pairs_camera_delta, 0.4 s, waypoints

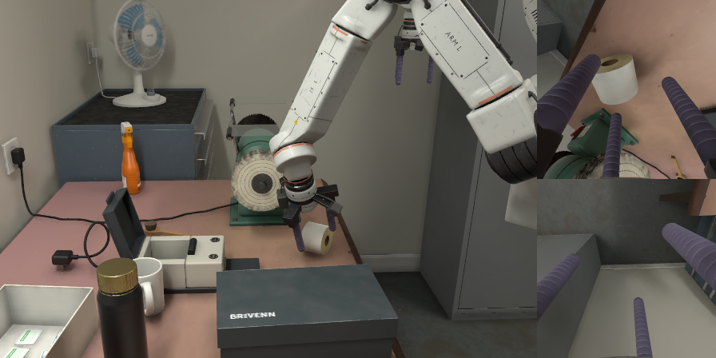R 457 -326 1681, 0 94 34, -67 25 -70, 116. L 99 123 1218, 20 74 64, -45 65 -61, 89. Camera 605, 0 -94 -34

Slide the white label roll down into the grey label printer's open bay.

R: position x=+0 y=+0 z=-1 rotation rx=+0.0 ry=+0.0 rz=+0.1 | L: position x=+5 y=+16 z=+14 rotation rx=+0.1 ry=+0.0 rz=+0.1
